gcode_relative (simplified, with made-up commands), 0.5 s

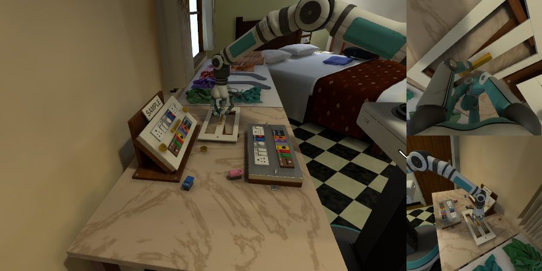R 631 -392 847, 0 0 -100, 100 -2 0, 28, tips 0 -21 148, -20 7 90, 13 18 147, -13 18 147, 14 4 117. Base. Camera 541 583 1294, 17 -84 -51, -99 -17 -5

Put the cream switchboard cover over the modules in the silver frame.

G91 G1 X1.2 Y0.6 Z-16.7 A0.0 B0.0 C0.0 S26.0
